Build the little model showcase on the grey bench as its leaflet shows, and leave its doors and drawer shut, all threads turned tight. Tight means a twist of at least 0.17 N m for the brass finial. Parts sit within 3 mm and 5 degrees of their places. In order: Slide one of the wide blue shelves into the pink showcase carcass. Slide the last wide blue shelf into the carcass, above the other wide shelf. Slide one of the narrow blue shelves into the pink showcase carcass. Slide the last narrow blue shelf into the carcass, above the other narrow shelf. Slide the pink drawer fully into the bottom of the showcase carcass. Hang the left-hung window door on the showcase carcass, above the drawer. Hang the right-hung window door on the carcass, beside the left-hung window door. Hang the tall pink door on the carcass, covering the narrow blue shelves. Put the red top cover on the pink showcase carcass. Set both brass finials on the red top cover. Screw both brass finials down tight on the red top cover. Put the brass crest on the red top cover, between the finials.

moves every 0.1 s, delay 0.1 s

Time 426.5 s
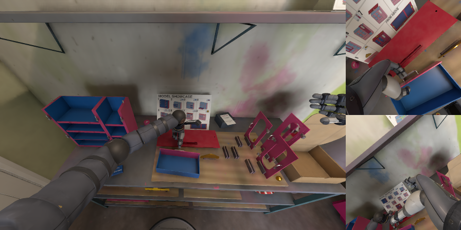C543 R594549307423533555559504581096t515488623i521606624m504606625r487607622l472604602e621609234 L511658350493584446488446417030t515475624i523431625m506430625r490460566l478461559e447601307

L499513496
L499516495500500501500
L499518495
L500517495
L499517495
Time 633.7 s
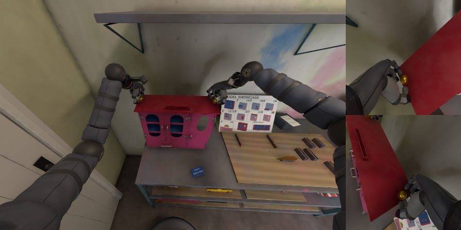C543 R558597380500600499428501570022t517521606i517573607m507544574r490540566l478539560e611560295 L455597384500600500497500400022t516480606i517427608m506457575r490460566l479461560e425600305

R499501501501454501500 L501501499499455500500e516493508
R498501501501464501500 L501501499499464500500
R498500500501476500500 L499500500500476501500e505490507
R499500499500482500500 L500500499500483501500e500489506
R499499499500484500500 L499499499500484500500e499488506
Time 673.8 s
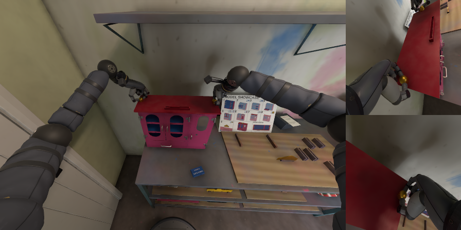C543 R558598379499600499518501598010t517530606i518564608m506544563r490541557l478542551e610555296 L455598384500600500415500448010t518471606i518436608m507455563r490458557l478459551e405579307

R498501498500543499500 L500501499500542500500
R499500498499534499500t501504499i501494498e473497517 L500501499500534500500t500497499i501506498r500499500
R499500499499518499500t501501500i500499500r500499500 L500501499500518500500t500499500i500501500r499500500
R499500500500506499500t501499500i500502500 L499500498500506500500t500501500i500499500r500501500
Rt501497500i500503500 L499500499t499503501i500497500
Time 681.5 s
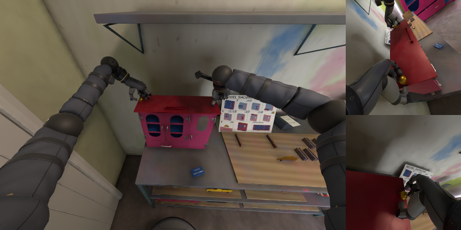C543 R558599379500600499545501589022t516521606i517573607m506544574r490540566l479539559e606554299 L455599384500600499403500474022t516480607i517427608m507457574r490460566l479461560e409576309

R501500501501468500500e518501485 L500500499500468500500
R500501501501469500500 L500501500500469500500e483508488
R500500501500480501500 L499500500500480500500
R500499500500493501500 L500499500500492499500
hold
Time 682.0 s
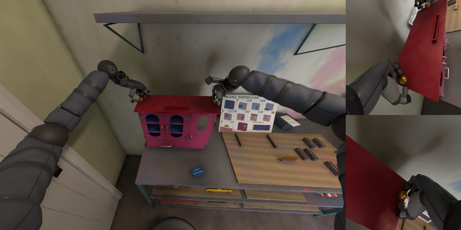C543 R558598379500600499499501600022t516521606i517573607m506544574r490540566l479539559e612554294 L455598384500600500426500432022t516480607i517427608m507457574r490460566l479461560e402579304

R500500501t500503500i500497500 Lt500496500i500503500
Rt501505500i501495500 Lt501495500i501505500
hold
Ri500495500 Lt501497500i501505500
Ri500495500 Lt500498500i500505500
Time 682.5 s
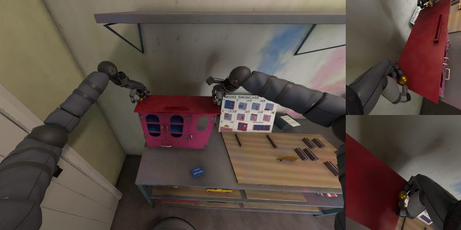C543 R558598380500600500499500600016t517525606i517569607m506544574r490540566l479539559e612554294 L455598384501600500427500432016t517475607i517431608m507457574r490460566l479461560e402579304

Rt500501500i500495500 Lt500498500i500505500
Rt500502500i501495500 Lt500498500i499500500
Rt500503500i500501500 Lt500497500i500499500
Rt500501499i500498499 L499500499t500500499i500502499
Rt500505498i501494497m500500498r500500498l500500499 Lt500496497i501507497m500500498r500500498l500500498
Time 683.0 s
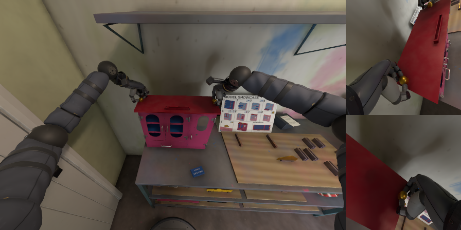C543 R558598380500600500499500600011t517527607i518564608m506544574r490540566l479539559e612554294 L455598384501600499427500432011t517472607i517434608m507457574r490460566l479461560e402579304

Rt501509496i502489495m500500497r500500497l501500497 Lt501491496i502512495m500500497r500500497
Rt501511496i502488494m500500497 Lt501489496i502513494m500500497l501500497
Rt501512495i502488494m500500497r500500497l501501497 Lm500500497r500500497
Rm500500497r500500497 Lt501489496i502513494m500500497r500500497l501499497
Rm500500497l500500498 L500500499500501500500m500500497r500500497
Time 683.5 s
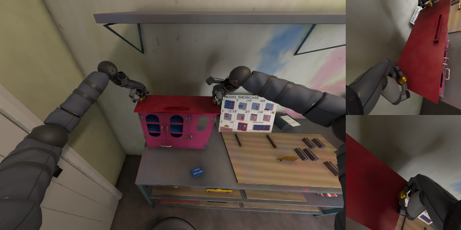C543 R558598380500600500499500600010t517529606i518563607m506544570r490540562l479540556e612554294 L455598384501600499427500432009t517470606i518436608m507457570r490460562l479461556e402579304

R500500499500507500500m500500497r500500497l500500498 L500500500500508500500m500500497r500500497l500500498
R500500499500515500500 L500500500500515500500m500500497r500500497l500500498
R499500499500519499500m500500497r500501497l500501498 L500500500500519500500
R499500499500519499500 L500500499501519500500m500500497r500499498l500499498
R499500499500519500500m500500497l500501498 L500500499501519500500
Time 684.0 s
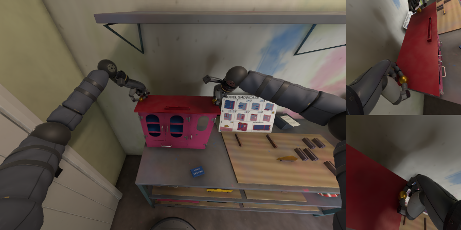C543 R558598379500600500520500598009t515529606i518564608m506544566r491541558l479541553e609554297 L455598384500600499414500450009t519470606i517436608m507457566r490460558l479460553e405577307

R499500499500520500500t504511495m500501498r499501499 L500500499500520500500
R499500499500520500500 L501501499499520499500m500499498r499499499l500499499
R498501499500519500500 L501501498500520499500
R498501499500519500500m500501499r500501499 L500501499500520500500
R497501500500519499500 L500501500500520500500m500499500r500498499
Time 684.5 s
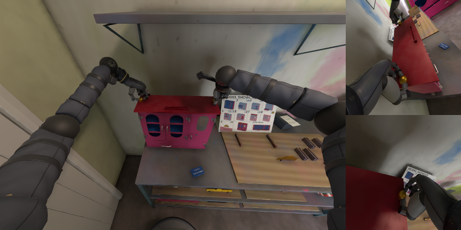C543 R558598379499600500554500584009t514530607i518563607m506545563r490542557l478541551e603554302 L455598385501600500401501483009t519470606i517436608m507456563r490459557l478459551e414572312

R496501500499519500500 L500501500500520500500
R496501501499519500500t505509496i502490496 L500501500500519500500t498491497i502511495
R495501502500512500500t502503499i500496499 L500501500500512500500t499496498i501504498r500501500
Rt501499500i500501500 Lt499500500i500499500m500501500
Rt501497501i500502500 Lt500502500i500498500
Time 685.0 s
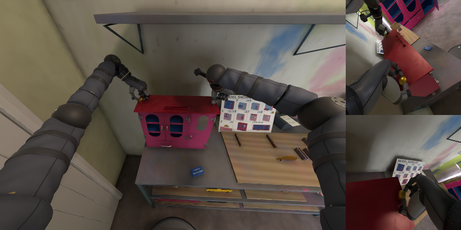C543 R558598379500600500576500565009t513530607i518562607m506545563r490543556l478541551e597554306 L456598384500600500401500512010t521471607i518436608m507455563r490458556l478459551e421566316

R496501502499500500500t501495500i500504500 Lt500504501i500496500
Rt500495501i500504500 Lt499505500i499496500
Rt501493501i499508500m500499505r500499502l500498502 Lt498507500i499492499m500501504r500502503l501502502
Rt502495500m500498507r500498506l500498505 Lt497505500i499494500m500501506r500501506l500502505
Rt502497499m500498507r500498506l501498505 Lt498503500i500497500m500500506r500501506l500501504
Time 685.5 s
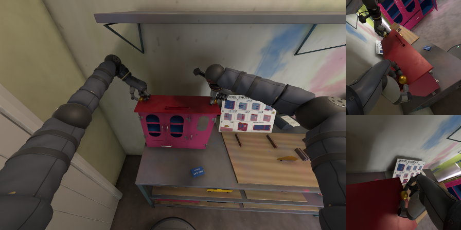C543 R557599379500600500576501565020t514522608i517571608m506545565r490542557l478540552e597554305 L456599384500600500401500512020t519478607i517428608m507457565r490459558l479460552e422566316

Rt502499499m500500506r500499503 Lt498500500m500500506l500500503
Rm500500505r500500502 Lm499500505r500500502
Rr500500502l500500502 Lm499500504r500500502l500500502
Lr500500502
Rr500500502l500500502 Lr500500502l500500502
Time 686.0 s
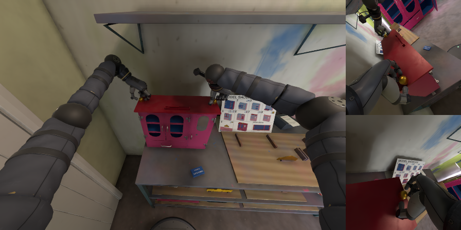C543 R557599379500600499576501565023t516521607i517573608m506543574r490540563l479539557e597554306 L456598384500600500401500512022t517479607i517427608m506457573r490460564l478460557e422566316

Rr500500502l500500502 Lr500500502
R500500500500498500500r500500502 L500500500500499500500l501500501
R501500500500485500500 L499500501500486500500l501500501
R501499501500470500500e525498484 L498500501500470500500
R501498500500463500500 L498499499500463500500
R501498499500462501500 L499498498500462500500e466518480
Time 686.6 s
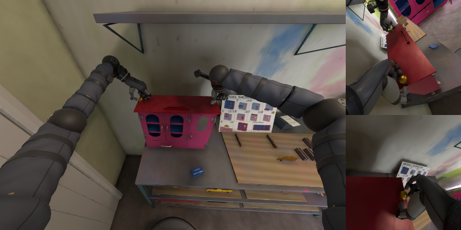C543 R558598379500600499553501585023t516520607i517573608m506543574r490540566l478539560e604553300 L455599384500600499401500483022t517479607i517427608m506457574r490460566l479461559e411574310

R501500500501462501500 L500499498500461500500
R501501501501463501500 L500501499500463500500
R501501501500476501500 L501501500500476499500
R501500501500491500500 L500500500500491499500
hold
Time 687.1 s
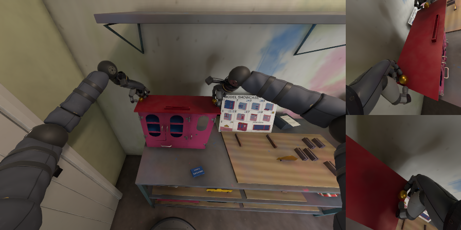C543 R558598379500600499499501600023t516520607i517573608m506543574r490540566l478539560e612556295 L455598384500600500426500432022t517479607i517427608m506457574r490460566l479461559e401579304

Rt500504500i500497500 L499500500t500497500i500504500
Rt501505500i501495500 L500500500t500495500i500505500
Li501505500
Rt500503500i500495500 Li501505500
Ri500495500 Li501505500
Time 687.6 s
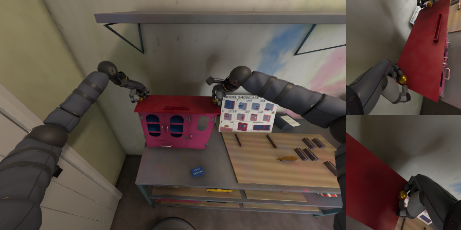C543 R558598379500600500499500600016t517525607i517569608m506543574r490540566l478539560e612556294 L455599384500600500427500432015t517475607i517432608m506457574r490460566l479461559e402579304

Ri500495500 Lt500498500i500505500
Rt501502500i501495500 Lt501497499i500500499
Rt501503500i500501500 Lt501496499i500500499
Rt501504500i500501500 Lt501499500i500501500
Rt500502499i500496499 Lt500495498i501508497m500500499r500500499l500500499
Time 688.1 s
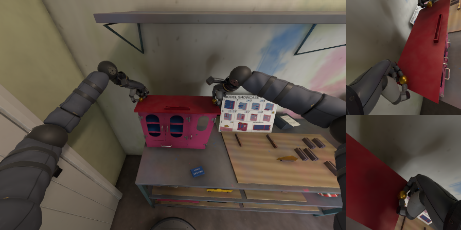C543 R558598379500600499499501600011t517528607i518565608m506543574r490540566l478539560e612556294 L455599384500600499427500432011t517471606i518434608m506457574r490460566l479461559e402579304

Rt501508496i502488495m500500498r500500498l501501498 Lt501488495i503515493m501500497r500500497l500500497
Rt502515492i504481490m500500497r500500497 Lt502482491i504520488
Rt502518491i504481489m500500497l501500497 Lm500500497r500500497
R499500499t502520491i504480489m500500497r500500497l501500497 Lt502481491i503520489m500500497r500500497l501499498
R499500499500501500500m500500497r500500497 L500499499500501500500m500500497l501499498
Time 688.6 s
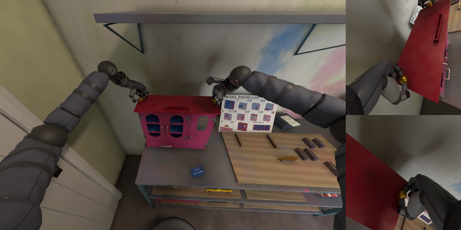C543 R558598379500600499499501600009t517529606i518563608m506543571r490540563l479539557e612556294 L455599384500600499427500432009t517470606i518436608m506457570r490460563l479460556e402579304

R499500499500507500500t502519490i504480488m500500497r500500497l500500498 L500500499500507500500m500500497r500500497l501499498
R499501499500514500500m500500497r500500497l500500498e495494504 L500500499500515500500i504520488m500500497r500500497l500500498
R499501499500518500500 L500500499500519500500
R499501498500520500500m500500497r500501497l500501498 L500500499500520500500m500500497r500499497l500500498
R499501498500520499500 L501500499500520500500
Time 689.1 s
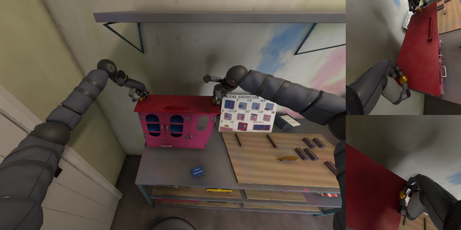C543 R558598379499600499520501598009t514529607i519563608m506543566r490540559l479539554e609553297 L455598385500600500414500449008t520470607i517436608m506457566r490460559l479460553e405577307

R500501498500520499500 L501500498500520500500
R500501498500520500500t508519490m500501498r499501499l500501499 L501500498500520500500t498482490m500499499r499499499l500499499
R500501498500520500500 L501500497500520500500
R499501498500520500500 L501500496500521500500
R498501498500520499500m500501499r500501499l500501499 L501500496500521500500m500499499r500498499
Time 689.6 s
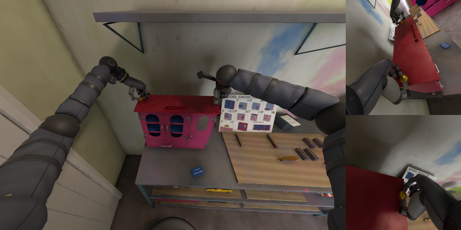C543 R558598379499600500553501585009t513530607i519563608m506544563r490542557l478541552e603553301 L455598385501600500402501482008t519469606i517436609m506456563r490458556l478458551e414572312

R497501499500520499500 L501500495499521500500
R497501499500519500500t508516492i502485491 L501500495499520500500t499486494i504517490
R496501500500513500500t503506497i500494497 L500500495500514501500t499495498i501507497r500501500
Rt501499500i500501500m500499501r500499501l500499501 Lt500501500i499500500m500501501
Rt502497500i500502500 Lt501501500i496498500
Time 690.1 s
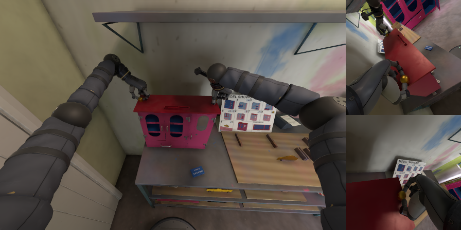C543 R558598378499600500575501566008t511530607i519562608m506545562r490542556l478542551e597553305 L456598385501600499401501511009t517470607i522436609m506455562r490457556l478458551e422565316

Rt501495501i500504501 Lt502503501i499497499
R499501499t500495500i500504500 L499501499t501504501i499496499
R500500499t501492500i498509499m500499504r500500503l501499502 Lt499509499i498492498m500501504r500501504l500501501
Rt503495500i498509499m500499507r500499503l501499504 Lt499506499i499492499m500500506l500502505
Rt504497500i498505500m500499507l501499503 Lt499504499i500496499m500500506r500501507l500501504
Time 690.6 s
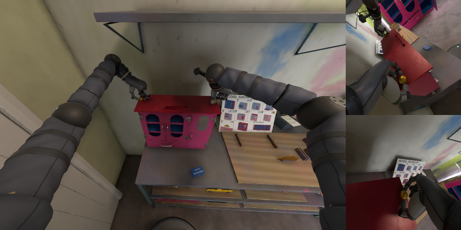C543 R557598379500600500575501566020t512522607i518571608m506543566r490541559l478540553e597553305 L456598384500600500401500512020t518477607i517428608m506457565r490459558l478459552e422566316

Ri499500500m500500506r500499506 Lt499501500i500501500m500500506l500501503
Rm500501504l500500502 Li500502500m500500505r500501504l501502503
Lr500500502l501501503
Rt501500500r500500502 L500500500m500500502r500500502
Rm500500501l500500502
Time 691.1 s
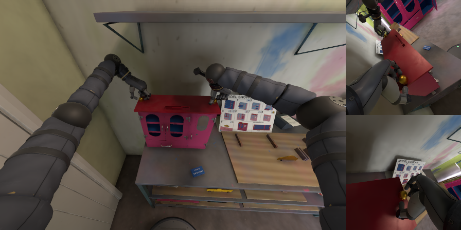C543 R557598379500600500576500566023t516521607i516573608m506544573r490540565l478540557e597553305 L456598384500600500401500512022t517479606i516427608m506456574r490460565l479461558e422566316

Lr500500501l500500501
R500500500500499500500e500496500 L500500500500498500500l500500501
R501500500500486500500e512496493 L500500500500486500500l500500501
R501499500500472500500l501499501 L499500500500472500500
R501500500500464500500 L498499499500464500500
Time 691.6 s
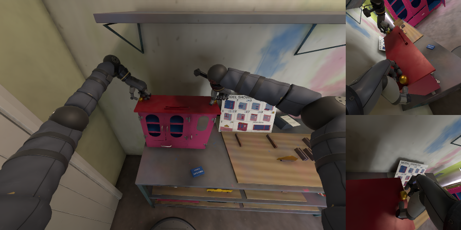C543 R558599379500600499565501576023t517521607i516573608m506544574r490540566l478540559e599553304 L456599384500600500400500498022t517479606i516427608m506457574r490460566l479461559e419568314

R500500500500462501500 L499498498500462499500e466518482
R501500501500462501500 L500499499500462499500
R501500501501462501500e520502483 L501501499500463500500
R501500501501474501500 L501501499500474500500
Le494500495
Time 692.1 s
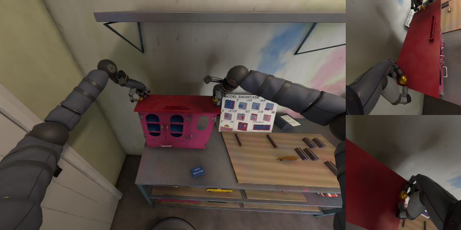C543 R558597379500600500503500600023t517521607i516573608m506544574r490540566l479539559e611553296 L455597384500600500424500435022t517479606i516427608m506457574r490460566l479461559e403577306

Re500501501
R499501500500500500500t500503500i500497500 Lt500497500i500502500
Rt501505500i501495500 Lt501495500i501505500
Ri501495500
Rt500503500i500495500 Lt500497500i500505500
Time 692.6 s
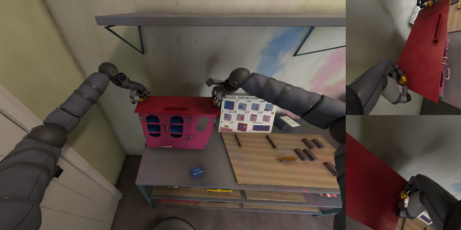C543 R558600379500600500499500600017t517525607i517569608m506544574r490540566l479539559e612556294 L455600384500600500427500432016t517475606i517431608m506457574r490460566l479461559e401579304

Ri500495500 Li500505500
Rt500502499i500495500 Lt500499500i501505500
Rt501503500i501495500 Lt500498500i500505500
Rt501503500i500500499 Lt501497500i500499500
Rt500501500i500498499 Lt501496500i500499500
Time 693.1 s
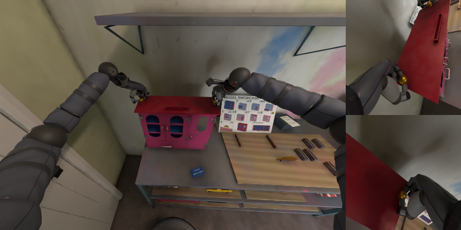C543 R558600379500600500499500600011t518528607i518564608m506544574r490540566l479539559e612556294 L455600384500600500426500432011t517473607i517436608m506457574r490460566l479461559e401578304

Rt500508496i501491495m500500498r500501498l500500499 Lt500495498i501506497m500500499r500500499
Rt501515493i503483492m500500497r500500497l500500497 Lt501489495i503515493m500500497r500500497l500499498
Rt502518491i504480489m500500497r500500497l501500497 Lt502483491i504521488l501500497
Rm500500497r500500497 Lt502482491i504519489m500500497r500500497l501499497
Rt502520491i504480489m500500497r500500497l501501498 Lt502481491i504520489m500500497r500500497l501499498
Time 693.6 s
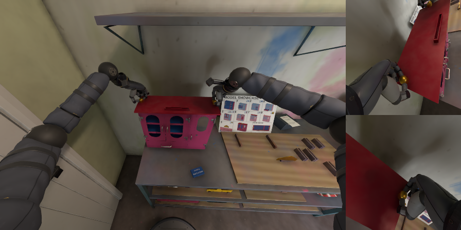C543 R558600379500600500499500600010t518529606i518563608m507544571r490540563l479539556e612556294 L455600384500600499427500432009t518471606i518436608m506457571r490460563l479461557e401578304

Rm500500497r500500497l500500498 Li504520489m500500497r500500497l501500498
R499501499500506500500t502519490i504480488m500500497r500500497l500500498 L500500500500506500500m500500497r500500497l500500498
R499501499500514500500m500500497r500500497l500500498 L500500500500514500500
R500501499500519500500 L500500500500519500500m500500497r500499497l500500498
R500501499500520500500m500500497r500501498l500501498 L501500499500520500500
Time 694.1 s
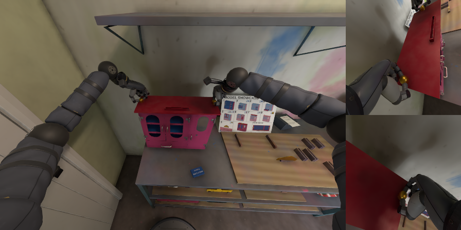C543 R558599379499600500516500599009t515529606i518563608m507544566r491540558l479540553e610556296 L455600385500600500416500446009t520470607i517436608m506457567r490460559l479460554e404577306

R500501499500520499500 L501500498500520500500i504520488m500500497l500499498
R500501498500520499500 L501500498500520500500
R499501498500520500500t506519490m500501498r499501499l500501499e487495509 L501500499500520500500t498482490m500499498r499499499
R499501499500520500500 L501500499500520500500
R498501499500520499500 L501500499500520500500t497482490i504521487m500499499l500499499
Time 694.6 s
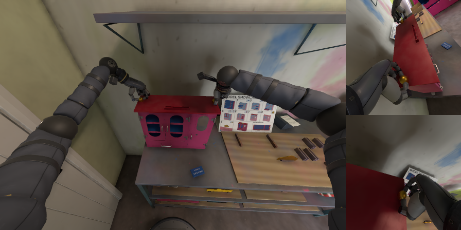C543 R558597379499600500550500587009t514530606i518563608m507545563r490541557l478541551e604552301 L455597385500600500402500479009t522470607i518436609m506456563r490458557l478459552e411572311

R497500500500520499500r500502499l500501499 L500500500500520500500r500499499
R496501500500519500500 L500501500500520500500
R496501500500519500500t507516493i503484491 L500501500500519500500t496484492i504518489
R496501501499513500500t503507497i501493497r500499500 L499501501500513499500t498493497i502508496
Rt500499500i499500500l500499501 L499501501500506499500t499500500i500499500r500501500
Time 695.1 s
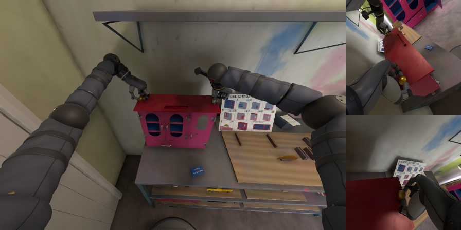C543 R558597379499600500575501566008t513531607i519562608m507545562r490543556l478542551e597552306 L456597385500600500401500511010t524471607i518437609m506455563r490457556l478458551e421565316

R495501502500501500500t500497500i499502500 Lt499502500i499498500
Rt501495501i499503500 Lt499504501i499496500
Rt501495500i500504499 Lt499505500i499496500
Rt501492501i499509499m500499504r500499502l501500501 Lt497508501i499491499m500501504r500500503l500500502
Rt502494500i499509499m500499506r500499506l501498505 Lt496505500i500493499m500502507r500501504l500501503
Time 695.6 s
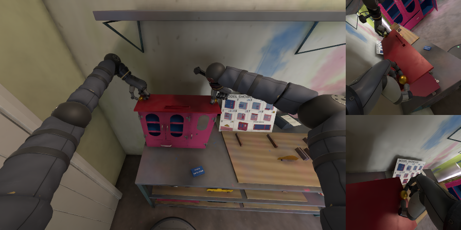C543 R557597378499600499576501566017t513524607i517569608m507545563r490541557l478541552e597552305 L456597384501600500401501512019t522477607i517431609m506456564r490459557l478458551e422565316

Rt503496500i499505500m500500507 Lt496502499i500496499m500501509r500501507l501502506
Rm500500506l500499503 Lt497500499l500501504
Ri500499500m500500505r500500502l500500502 Lm500499504r500500504
Rm500499504r500500502l501499502 Lr500500502l500500502
Rr500500502l501499502 Lt499500500m500500502r500500502
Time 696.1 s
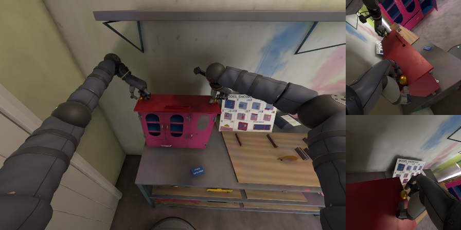C543 R557597379499600500576501565023t516520607i516573607m507544573r490540563l478539557e597552305 L456597384501600500401501512023t517480607i517426608m506456573r490460564l478460557e422565316

Rr500500502l501500502 Lr500500502
Rr500500502 Ll501500501
Rr500500502
R501500500500494500500l500500501 L499500500500494501500l500501501
R501500500500486500500 L498500501500486501500l500501501
R501499500500478500500 L499499500500477500500
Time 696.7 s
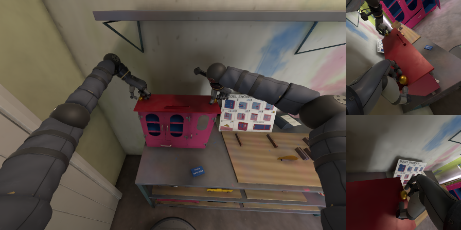C543 R558597379500600499569501573023t516520607i516573607m507543574r490540566l479539560e599552304 L456597385500600499400500502023t517480607i517426608m506457574r490460566l478461559e419568314

R500498500500471500500 L499498499500471500500
R501499500501468500500 L499499498500469500500
R501500501501468501500e521500484 L499499499500468499500
R501500501500468501500 L500500500500467499500
R501500501500468500500 L500501500500468500500e481506487
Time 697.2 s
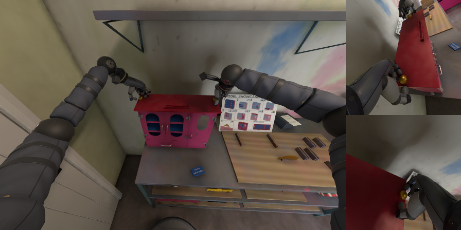C543 R558596379500600499518501598023t516520607i516573607m507543574r490540566l479539560e610553296 L455596385500600499415500447023t517480607i517426608m506457574r490460566l479461560e405577307

R500500501500479500500 L500501499500479500500
R500500500500492500500 L500500499500492500500
hold
Rt501503499i500498500 Lt500497500i500503500
Rt501505499i500495500 Lt500495500i500505500
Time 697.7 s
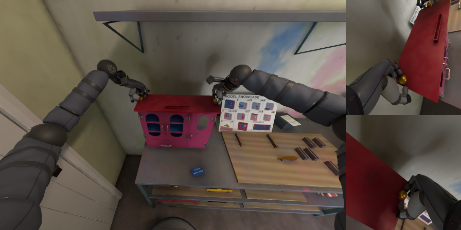C543 R558597379500600499499501600022t516521607i517573607m507543574r490540566l479539560e612554294 L455597384500600500427500432022t517479607i517427608m506457574r490460566l479461560e402578305

Rt501505500i501495500 Li500505500
Ri501495500 Li501505500
Ri500495500 Lt501498500i501505500
R500500500t500501500i500495500 Li501505500
Rt500502500i500495500 Lt500498500i500503500
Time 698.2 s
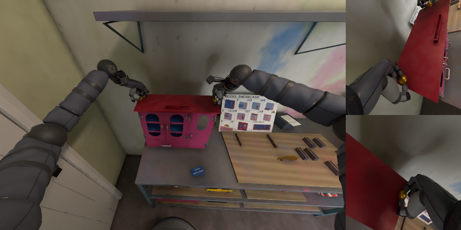C543 R558597379500600499499501600013t517526607i517565608m507543574r490540566l479539560e612554294 L455597384500600500427500432013t517474607i518435608m506457574r490460566l479461560e402578305

Rt500503500i500501500 Lt500497500i500499500
Rt501504500 Lt500496500
Rt501504498i501494498r500500499l500500499 Lt500499499i500503499
Rt501511495i502486494m500500497r500500497l500500498 Lt501493496i502511495m500500497r500500498l500499498
Rt502517491i504480489l501500497 Lt501491495i502513494r500500497l501500497
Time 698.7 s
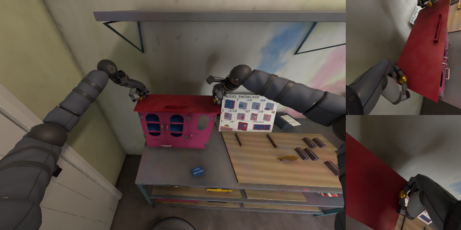C543 R558597379500600499499501600009t518529606i518564608m507543573r490540565l479539559e612554294 L455597384500600500427500432010t517471606i518435608m506457574r490460566l478461559e402578305

Rt502518491m500500497r500500497 Lt501490496i502512494m500500497l501499497
Rt502520491i504481490m500500497r500500497l501501497 Lt501489496m500500497r500500497l501499497
Ri504481489m500500497r500500497 Lt501488495i502513494m500500497r500500497
R500501499500506500500i504480489m500500497r500500497l500500498 L500500500500506500500t501488495m500500497r500500497l500500498
R500501499500514500500t502519490m500500497r500500497l500500498 L500500500500514500500i503514493m500500497r500500497l500500498
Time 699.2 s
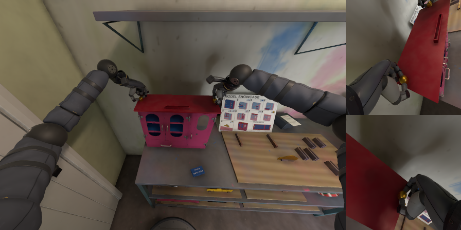C543 R558597379500600499500501600009t517529607i518564608m507543568r490540561l479540555e612554294 L455597384500600499426500433009t517470606i518436608m507457569r490460561l479460555e402578305

R500501499500519500500 L500500500500519499500t501487494i503515492m500500497l500500498
R500501499500520500500m500500497r500501497l500501498 L500500499500520499500t500485493i503517491m500500497r500499497l500499498
R500501499500520500500 L501500499500520500500t500484492i504519490m500500497l500499498
R500501499500520500500 L501500498500520500500t500482491i504520488
R499501498500520499500t506519490m500501498r499501499l500501499 L501500497500520500500m500499498r499499498l500499499
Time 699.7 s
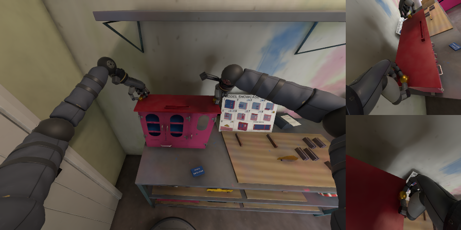C543 R558597379499600500537501593009t513529607i519563608m507543564r491541557l479540552e607553298 L455597385501600499406500465008t519470606i517436608m507456564r490459557l478459552e408575309

R499501498500520499500 L501501497500520500500
R498501499500520500500 L501501498500520500500m500499499r500499499
R497501499500520500500t508519490m500501500r500502499l500501499 L501501498500520500500
R497502499500520500500 L500501498500521500500
R497502499500519500500t508517492i503485491r500501500 L500501497500521500500t499485493i503518489r500499500
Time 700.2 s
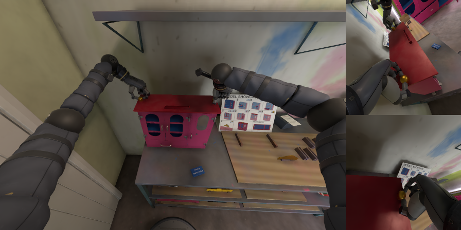C543 R558597379500600500565500576008t512530607i518562608m507545563r490543556l478542551e601553302 L455597385501600500400501496009t520470606i518436609m507455563r490458556l478458551e416570313

R496501500500513499500t504507497i501493497r500499500e486497508 L499500496500514500500t500494497i501508496
R495501501t500499500i498501500m500499500l500499501 L499500495t501501500i501499500r500501500
Rt499498500i495502500r500499500 Lt502502500i501497500r500501500
Rt501496500i499503500 L498501498t501503500i500496500
Rt500495500i499504500 L499501500t501505502i500496500
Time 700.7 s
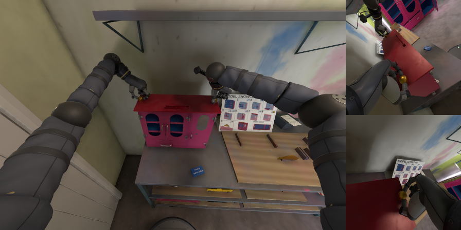C543 R558597379500600500576500565011t512528607i519565608m507544563r490542556l478541551e597552305 L456597384501600499401501512013t519472606i518433609m507455563r490458556l478458551e422565316

R500501499t501491500i498510499m500499504r500500503l501500501 L500500500t499507501i499493499m500501504r500500503l500502502
Rt503494500i497510499m500500506r500499503l501499505 Lt498506501m500501506r500501504l500501503
R500500500t504497500i498506500m500501507r500498507 Lt498504499i499497499m500500506r500503504l501502505
Ri499500500m500500506r500499505l500499503 Lt498501499m500500506r500501506l500501504
Rt502500500m500500505r500500504l500500502 Lm500500506l500500503
